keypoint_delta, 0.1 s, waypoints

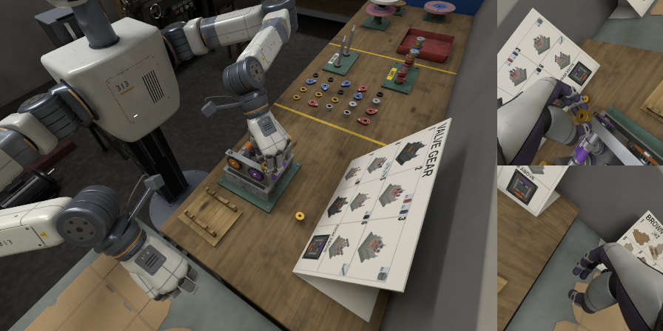R -169 521 112, 0 100 0, 83 0 -56, 24, tips 15 27 124, 23 66 126, 7 67 125, -9 40 66, -21 39 59. L 15 495 367, 0 100 0, -53 0 85, 16, tips 16 -31 124, 24 -63 125, 6 -62 125, -10 -40 63, -21 -39 57. Camera 657, -5 80 60, 100 6 0

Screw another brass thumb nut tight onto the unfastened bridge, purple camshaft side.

R500500501504501496496501501t500500500i500500500m500500500l500500499 L500500500521500489479500509t502468486i498517493m500516493r500500496l501499498
